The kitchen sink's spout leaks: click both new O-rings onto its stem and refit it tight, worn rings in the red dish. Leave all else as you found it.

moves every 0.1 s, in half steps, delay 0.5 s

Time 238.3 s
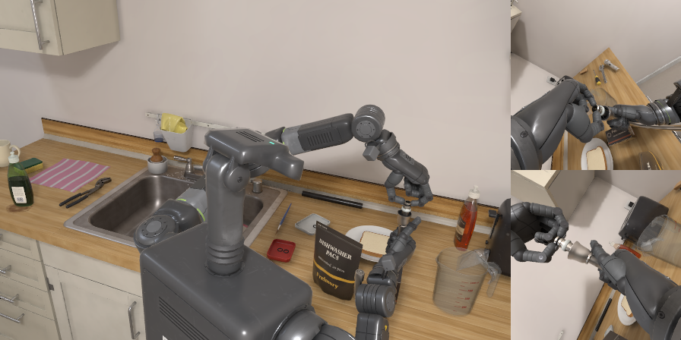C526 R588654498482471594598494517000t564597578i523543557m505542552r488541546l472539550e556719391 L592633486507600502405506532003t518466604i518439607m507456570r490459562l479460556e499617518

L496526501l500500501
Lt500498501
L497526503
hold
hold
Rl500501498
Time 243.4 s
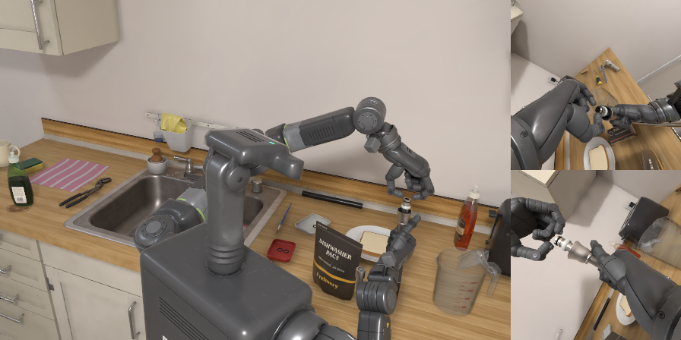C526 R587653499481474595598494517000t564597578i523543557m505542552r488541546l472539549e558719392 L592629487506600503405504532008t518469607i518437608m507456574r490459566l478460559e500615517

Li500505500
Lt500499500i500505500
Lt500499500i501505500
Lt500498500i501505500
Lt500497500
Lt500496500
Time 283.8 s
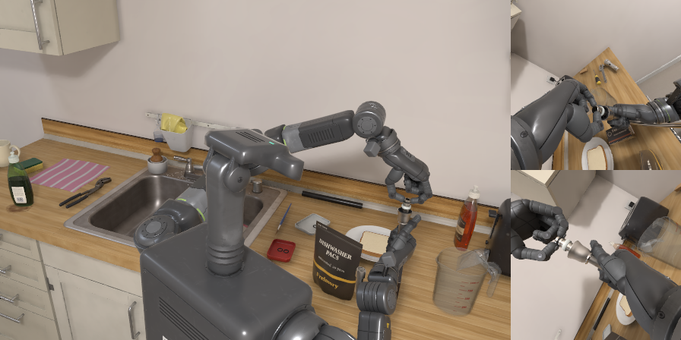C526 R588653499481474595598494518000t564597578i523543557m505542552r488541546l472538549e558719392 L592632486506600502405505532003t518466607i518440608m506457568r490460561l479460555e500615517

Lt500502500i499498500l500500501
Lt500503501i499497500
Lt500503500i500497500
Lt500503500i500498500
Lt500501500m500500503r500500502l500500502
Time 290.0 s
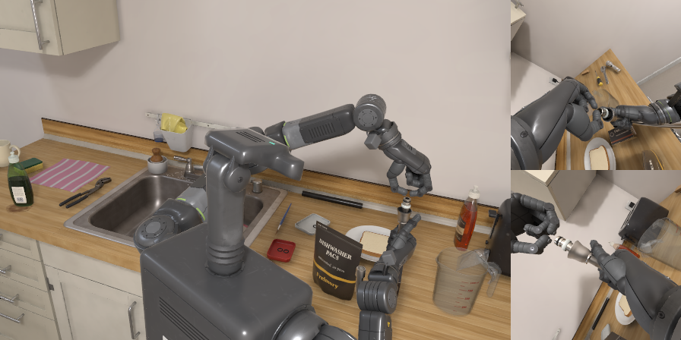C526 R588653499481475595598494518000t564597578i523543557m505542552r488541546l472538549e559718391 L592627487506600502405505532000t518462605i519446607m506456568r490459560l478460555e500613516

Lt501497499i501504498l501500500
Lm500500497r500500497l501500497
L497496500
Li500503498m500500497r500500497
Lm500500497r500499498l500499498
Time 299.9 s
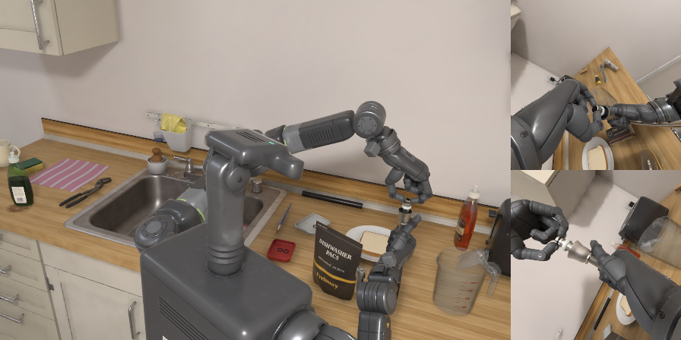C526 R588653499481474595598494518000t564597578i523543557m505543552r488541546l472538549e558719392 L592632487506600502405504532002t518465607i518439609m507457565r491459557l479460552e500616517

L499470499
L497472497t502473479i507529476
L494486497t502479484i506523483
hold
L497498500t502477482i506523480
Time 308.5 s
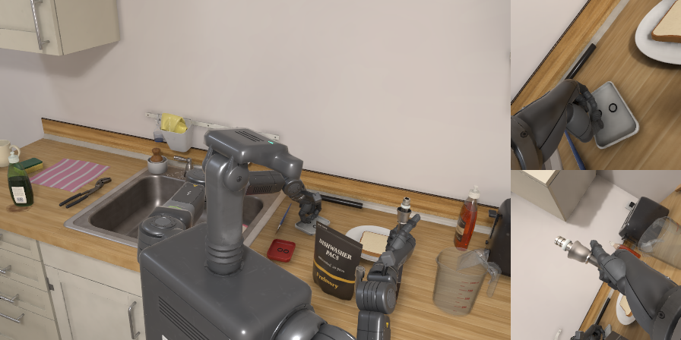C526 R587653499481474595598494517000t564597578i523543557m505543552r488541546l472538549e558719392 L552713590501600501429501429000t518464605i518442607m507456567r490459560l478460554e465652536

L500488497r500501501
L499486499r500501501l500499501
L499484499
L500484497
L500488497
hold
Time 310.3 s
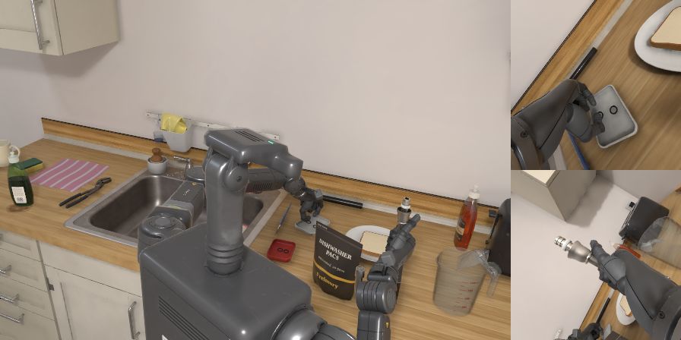C526 R587653499481474595598494517000t564597578i523543557m505543552r488541546l472538549e558719392 L552709589501600501429502429007t518469606i518437608m507456574r490460566l479461560e464651537

L506504483
L503506489
L500506494
hold
hold
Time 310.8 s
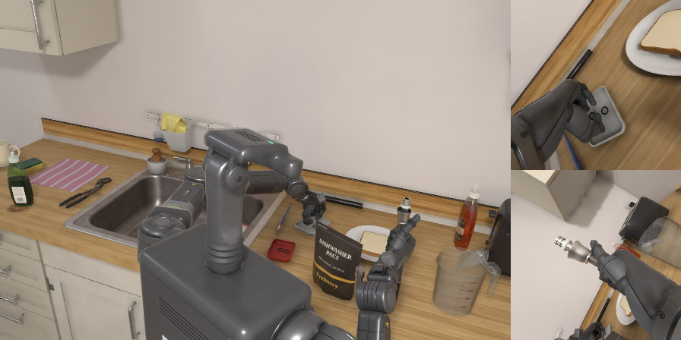C526 R587653499481474595598494517000t564597578i523543557m505543552r488541546l472538549e558719392 L554710584501600501429502429008t518469606i518437608m507456574r490460566l479461560e464651537

hold
L501498496
hold
L500500494
L500500494
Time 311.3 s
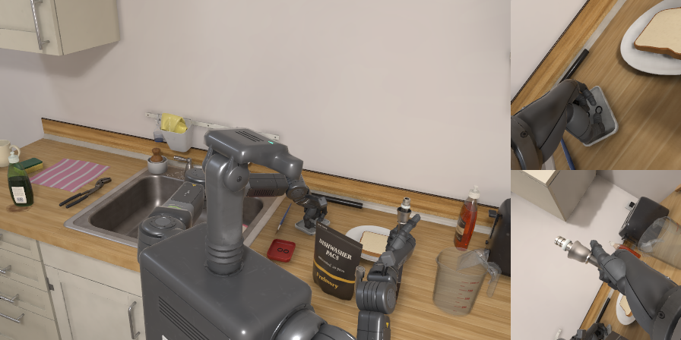C526 R587653499481474595598494517000t564597578i523543557m505543552r488541546l472538549e558719392 L555712582501600501429501429008t518469606i518437608m507456574r490460566l479461560e464652537

L501500493
hold
hold
hold
L500498497
L500500497
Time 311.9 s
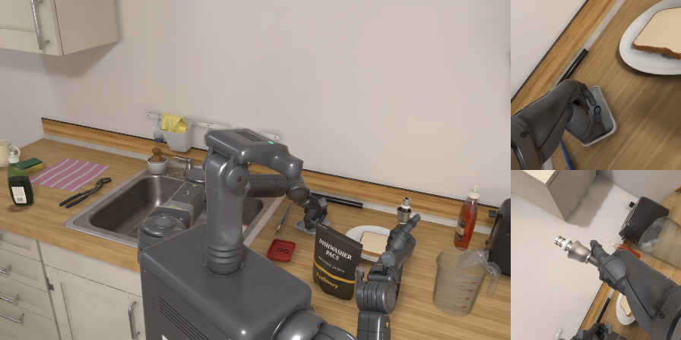C526 R587653499481474595598494517000t564597578i523543557m505543552r488541546l472538549e558719392 L555713582501600501429501429008t518469606i518437608m507456574r490460566l479461560e464652536

hold
L500500497
L500500497
L500500497
L500500497
L500500497
hold
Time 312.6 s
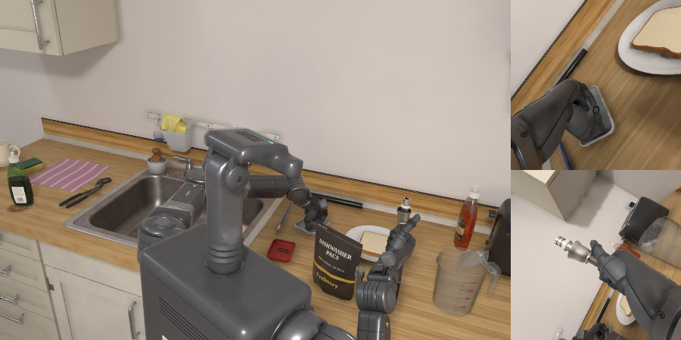C526 R587653499481474595598494517000t564597578i523543557m505543552r488541546l472538549e558719392 L556713581501600501429501429008t518469606i518437608m507456574r490460566l479461560e464653536

Li499500501
hold
hold
L499498499
L499496499
L499496501
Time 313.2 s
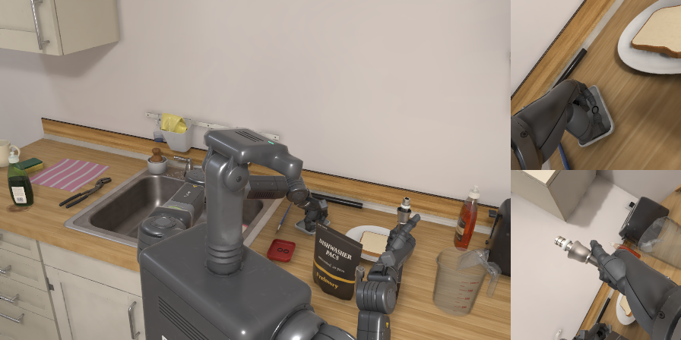C526 R587653499481474595598493517000t564597578i523543557m505543552r488541546l472538549e558719392 L556714581501600501429502429008t518469606i518437607m507456574r490460566l479461560e465653536

hold
hold
L499496499i500499500
hold
hold
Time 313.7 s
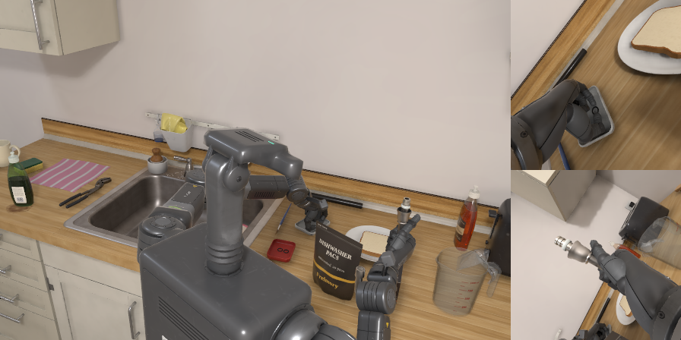C526 R587653499481474595598494517000t564597578i523543557m505543552r488541546l472538549e558719392 L556714581501600501429501429007t518469606i518437608m507456574r490460566l479461560e465653536

hold
hold
hold
L499498499
hold
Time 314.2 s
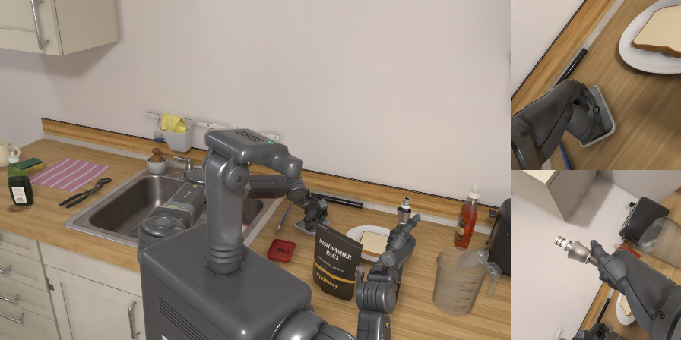C526 R587653499481474595598494517000t564597578i523543557m505543552r488541546l472538549e558719392 L555714582501600501429501429008t518469606i518436608m507456574r490460566l479461560e465653536

hold
Li500501500
hold
L500498497
hold
hold
L500500497
hold
Li500499500
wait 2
Lt500496501i500504501
Lt500499500i500501500m500500499l500500499
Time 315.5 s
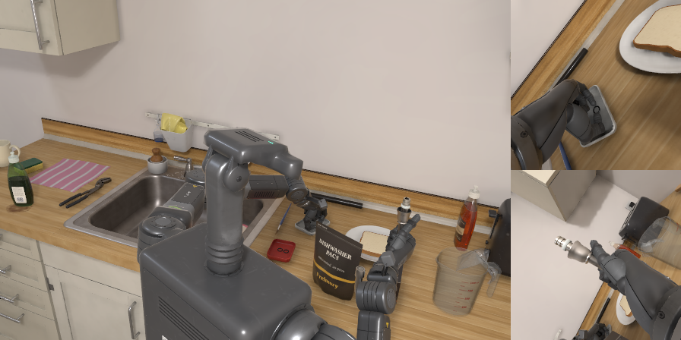C526 R587653499481474595598494517000t564597578i523543557m505543552r488541546l472538549e558719392 L555714582501600501429502429007t518469606i518437607m507456574r490460566l479461560e465653536

Lt500499500m500500498r500500499l500500498
Li500500499r500500498
Lm500500498
Ll501500499
Lr500500499
hold
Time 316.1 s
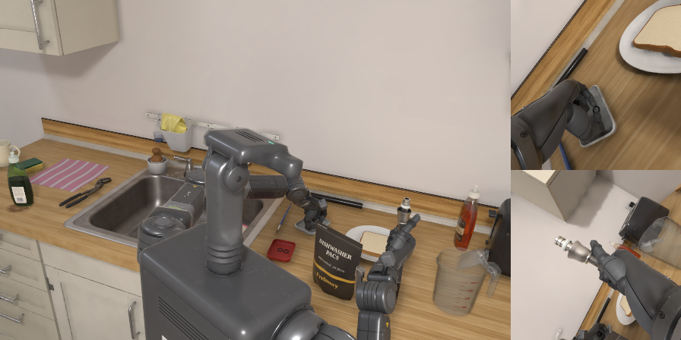C526 R587653499481474595598494517000t564597578i523543557m505543552r488541546l472538549e558719392 L555714582501600501429502429004t518467606i518439608m507456574r490460566l479461560e465653536

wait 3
L499496499
hold
hold
Li500500501
Lt500499500
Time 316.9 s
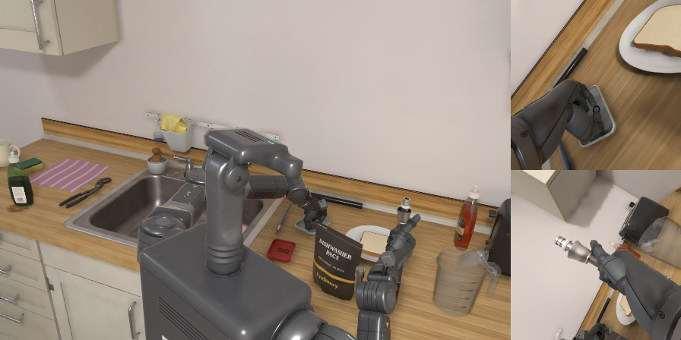C526 R587653499481474595598494517000t564597578i523543557m505543552r488541546l472538549e558719392 L555714582501600501429501429004t518467606i518439607m507456571r490460563l479461557e465653536

hold
Li500501500
hold
hold
L501498496
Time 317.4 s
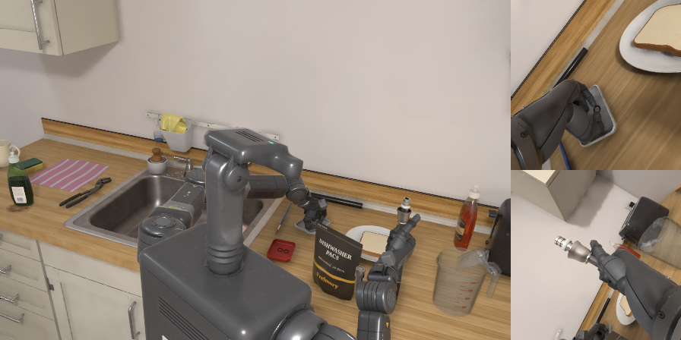C526 R587653499481474595598494517000t564597578i523543557m505543552r488541546l472538549e558719392 L555714582501600501429501429004t518467606i518439607m507456571r490460563l479461557e464653536

L504498496
L504496496
L503494497
L501490499
L500488497
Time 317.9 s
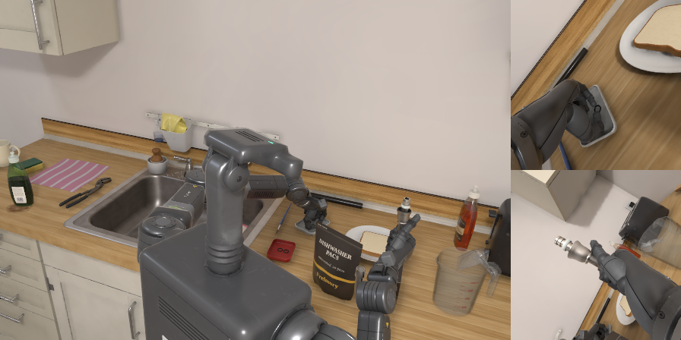C526 R587653499481474595598494517000t564597578i523543557m505543552r488541546l472538549e558719392 L555714582501600501429502429004t518466606i518439607m507456571r490460563l479461557e464653536

L500490497
hold
hold
L500500497
L500504497
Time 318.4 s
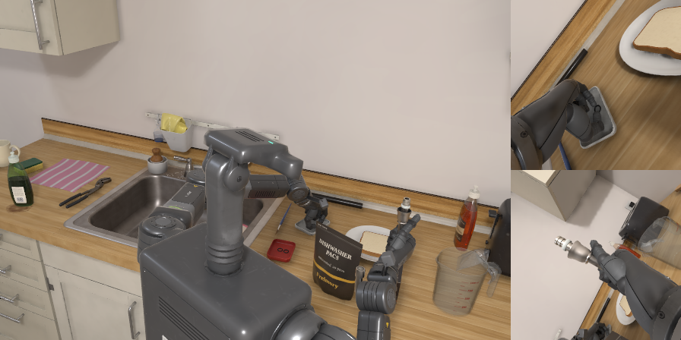C526 R587653499481474595598494517000t564597578i523543557m505543552r488541546l472538549e558719392 L556713582501600501429501429003t518466606i518439607m507456571r490460563l479461557e465653536

L500504497
L500502497
L499502499
hold
hold
L499500496
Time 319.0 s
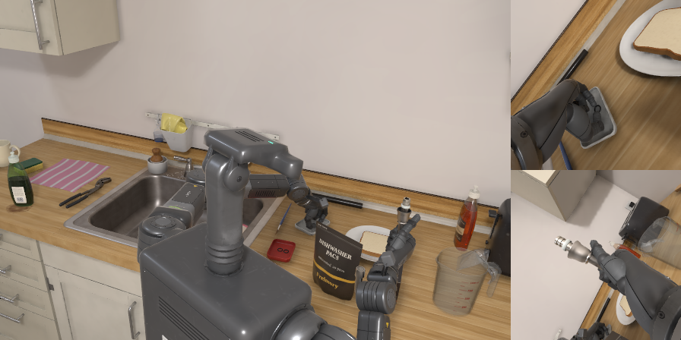C526 R587653499481474595598494517000t564597578i523543557m505543552r488541546l472538549e558719392 L556713582501600501429501429003t518466606i518439607m507456571r490460563l479461557e465653536

hold
hold
hold
Lt500501500i500499500
Lt500502500i500498500
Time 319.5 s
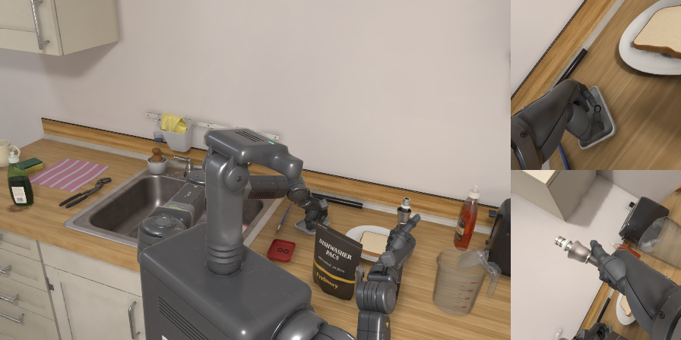C526 R587653499481474595598494517000t564597578i523543557m505543552r488541546l472538549e558719392 L556714582501600501429502429003t518466606i518439607m507456571r490460563l479461557e465653536

hold
hold
Lt500502501
Li499498501
hold
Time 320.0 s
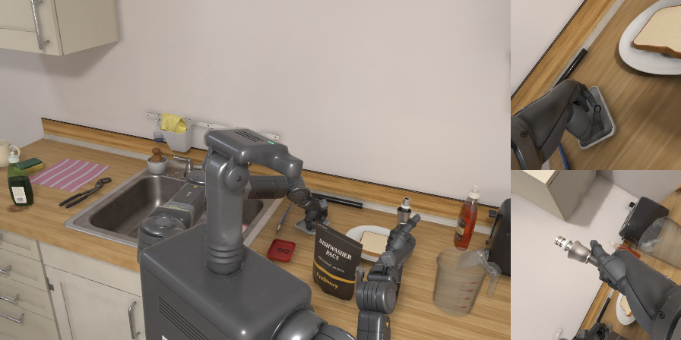C526 R587653499481474595598494517000t564597578i523543557m505543552r488541546l472538549e558719392 L556714582501600501429502429004t518466606i518439607m507456571r490460563l479461557e465653536

Lt500502501
hold
hold
hold
hold
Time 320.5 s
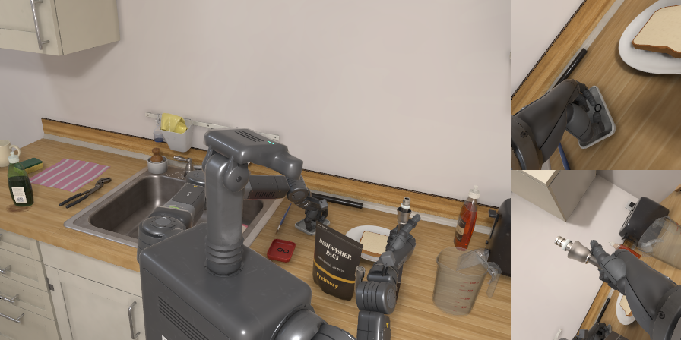C526 R587653499481474595598494517000t564597578i523543557m505543552r488541546l472538549e558719392 L556714582501600501429502429006t518468606i518438607m507456571r490460563l479461557e465653536

hold
L500496497
L500494497
L501494496
L503496494
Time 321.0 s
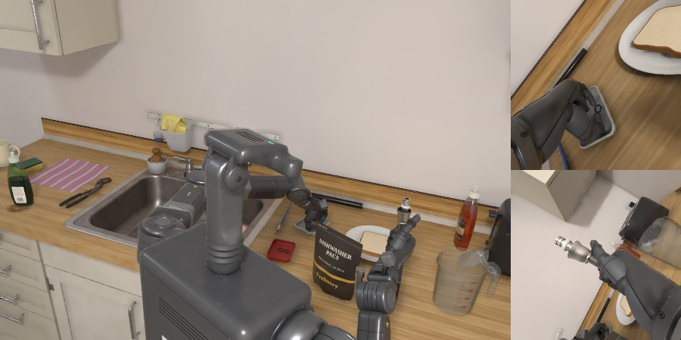C526 R587653499481474595598494517000t564597578i523543557m505543552r488541546l472538549e558719392 L556714582501600501429502429007t518469606i518437607m507456571r490460563l479461557e465653536

L504496493t500499500
L504496493i500501500
L503496494
Lm500500502r500500501l500500501
Lt500501500r500500502l500500502
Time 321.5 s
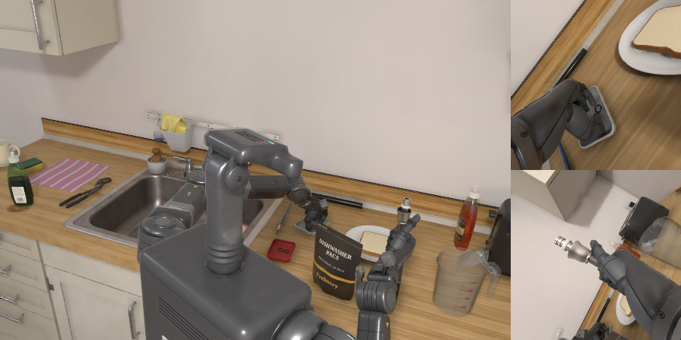C526 R587653499481474595598494517000t564597578i523543557m505543552r488541546l472538549e558719392 L556714582501600501429501429008t518469606i518436608m507456571r490460563l479461557e465653536

Li500499500
Lm500500502r500500502
L501496496
hold
L501498496
hold
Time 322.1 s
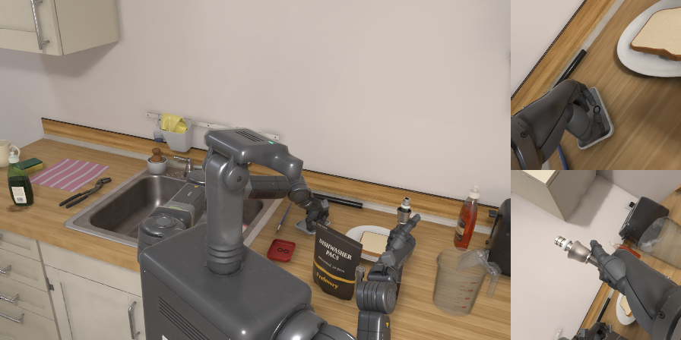C526 R587653499481474595598494517000t564597578i523543557m505543552r488541546l472538549e558719392 L557714581501600501429501429007t518469606i518437608m507456572r490460564l479461558e466653536

hold
L500498497
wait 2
L500498497t500495500i501505500
hold
Lt500498500i499500500
Li500500499m500500499r500500499
Lm500500498r500500498l500500499
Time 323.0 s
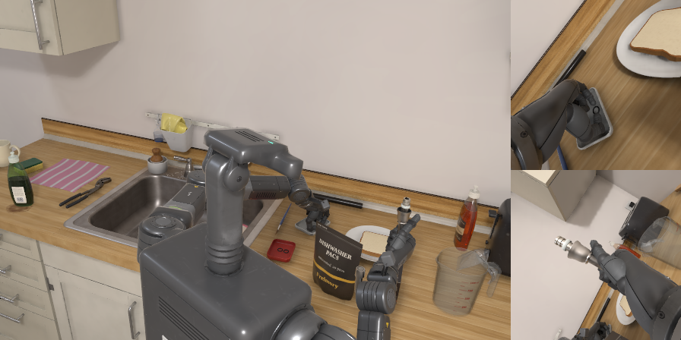C526 R587653499481474595598494517000t564597578i523543557m505543552r488541546l472538549e558719392 L557714581501600501429502429008t518469606i518436608m507456574r490460566l479461559e466653536

L500500497i500501500m500500497l500500498
Lr500500498
hold
Li500501500
Lm500500499
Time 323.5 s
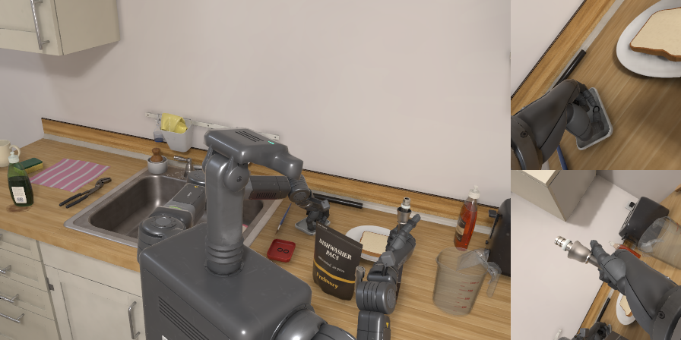C526 R587653499481474595598494517000t564597578i523543557m505543552r488541546l472538549e558719392 L557714581501600501429501429003t518466606i518439607m507456574r490460566l479461559e466653536

Lt500499500
hold
hold
L499498499
L499496499
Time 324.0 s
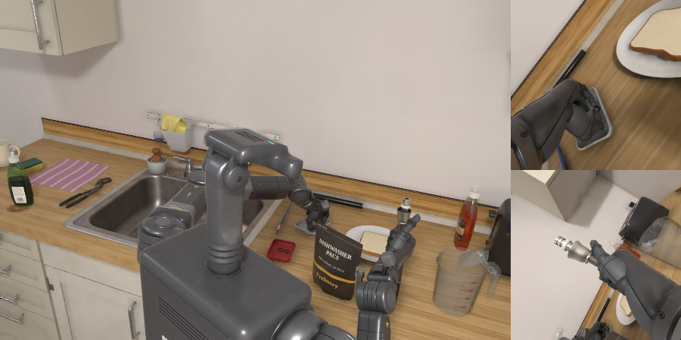C526 R587653499481474595598494517000t564597578i523543557m505543552r488541546l472538549e558719392 L557714581501600501429502429003t518466606i518440607m507456571r490460563l479461557e466653536

hold
L500494497
L500492497
L500490497i500501500
L500488497
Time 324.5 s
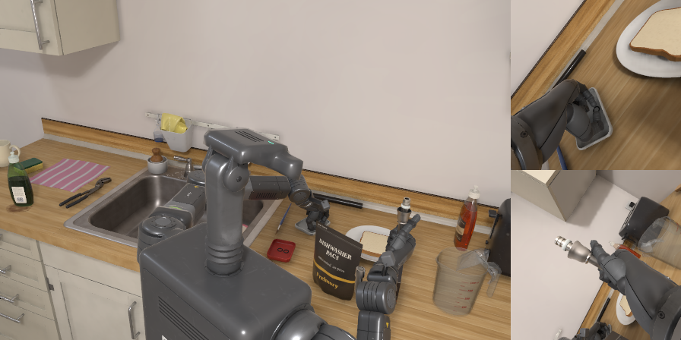C526 R587653499481474595598494517000t564597578i523543557m505543552r488541546l472538549e558719392 L557714581501600501429501429003t518466606i518440607m507456571r490460563l479461557e466653536

L500486497
L499486499
L499488499
hold
L500494497
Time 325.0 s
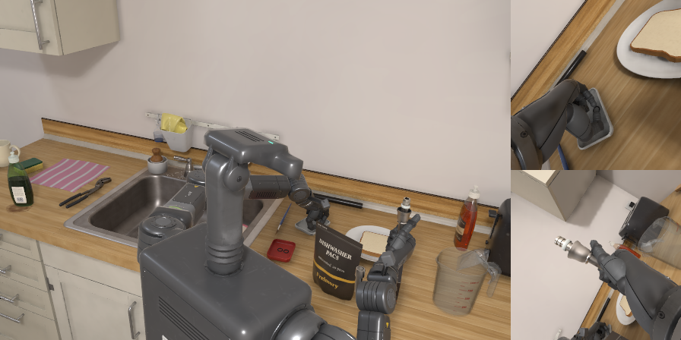C526 R587653499481474595598494517000t564597578i523543557m505543552r488541546l472538549e558719392 L557713581501600501429501429003t518466606i518440608m507456571r490460563l479461557e466653536

hold
hold
L500490497
L500480497
L500464497500502500500
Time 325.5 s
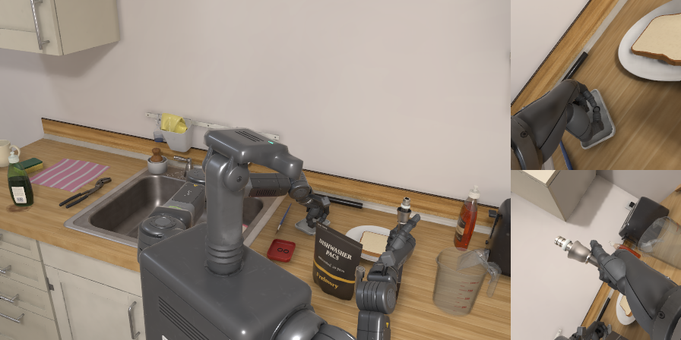C526 R587653499481474595598494517000t564597578i523543557m505543552r488541546l472538549e558719392 L557711581501600501429501429002t518466606i518440608m507456571r490460563l479461557e465652536

L500452497500504500500
L500438497500504500500
L500432497500504500500e500468503
L501430493500506500500e496466501
L503426486500508500500e499468501
